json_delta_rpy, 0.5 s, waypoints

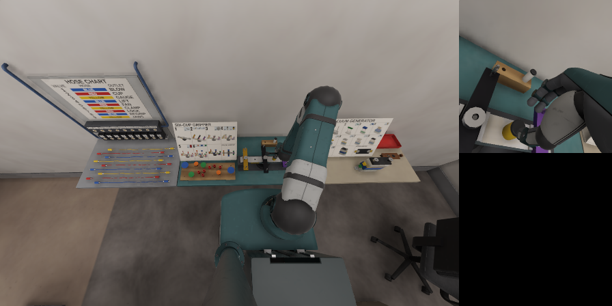R 483 -142 128, 1 0 -100, 94 -35 1, 36, tips 15 21 124, 24 72 125, 6 72 125. Head 0 62. Camera 4 173 1037, 47 0 -88, 0 -100 0

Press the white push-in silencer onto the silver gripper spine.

{"arm": {"position": {"x": 151.8, "y": -30.3, "z": -16.0}, "rotation": {"roll": 0.2, "pitch": 0.2, "yaw": 2.1}, "thumb": {"thumb_x": 0.1, "thumb_y": 0.1, "thumb_z": 0.0}, "index": {"index_x": 0.1, "index_y": -0.1, "index_z": 0.1}, "middle": {"middle_x": 0.0, "middle_y": -0.2, "middle_z": 0.0}}}
